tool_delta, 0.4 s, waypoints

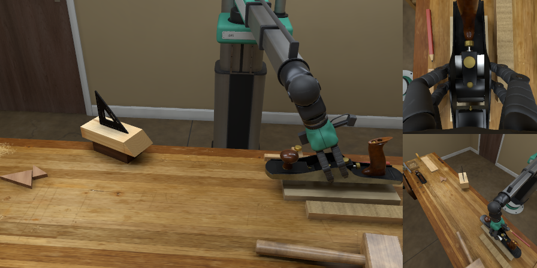R 353 605 812, 45 89 -2, -6 1 -100, 61, tips 18 -39 146, 18 39 147, -18 39 147, -18 -39 147. Camera 685, 0 53 85, 100 0 0

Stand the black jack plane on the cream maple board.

R521497508499500500485t500525494i500462488m500461488r500539488
